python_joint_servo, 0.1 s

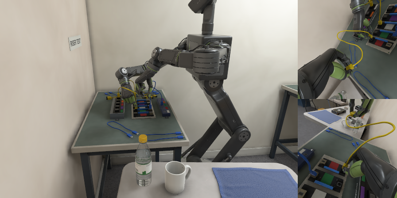R joints 57 13 -60 67 91 -79 -40, 456 23 79, -34 1 -94, 4 100 0, 1, tips 15 36 124, 16 58 126, 6 46 62, -10 43 56, -22 41 51. L joints 95 61 -96 130 -114 73 -134, 408 204 202, -10 19 -98, -90 40 17, 12, tips 15 -32 125, 24 -59 125, 6 -59 125, -10 -43 56, -22 -42 51. Torso joints 456. Base. Camera 500 1186 553, -10 -93 -35, -99 11 -1
right.servo_j([0.990, 0.231, -1.054, 1.162, 1.589, -1.380, -0.701])
right.gripper.move(0.001)
right.move_thumb(0.015, 0.036, 0.124)
right.move_index(0.016, 0.058, 0.126)
right.move_middle(0.006, 0.046, 0.062)
right.move_ring(-0.010, 0.043, 0.056)
right.move_little(-0.022, 0.041, 0.051)
left.servo_j([1.652, 1.062, -1.669, 2.263, -1.992, 1.275, -2.340])
left.gripper.move(0.012)
left.move_thumb(0.015, -0.032, 0.125)
left.move_index(0.024, -0.059, 0.125)
left.move_middle(0.006, -0.059, 0.125)
left.move_ring(-0.010, -0.043, 0.056)
left.move_little(-0.022, -0.042, 0.051)
torso.move(0.456)
base.move(0.000, 0.000, 0.000)

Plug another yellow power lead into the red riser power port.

right.servo_j([0.985, 0.227, -1.049, 1.146, 1.594, -1.376, -0.714])
right.gripper.move(0.000)
right.move_thumb(0.017, 0.047, 0.120)
right.move_index(0.018, 0.048, 0.122)
right.move_little(-0.021, 0.041, 0.052)
left.servo_j([1.653, 1.062, -1.669, 2.263, -1.992, 1.275, -2.340])
left.gripper.move(0.000)
left.move_thumb(0.017, -0.046, 0.120)
left.move_index(0.023, -0.052, 0.123)
left.move_middle(0.006, -0.053, 0.122)
left.move_ring(-0.011, -0.042, 0.056)
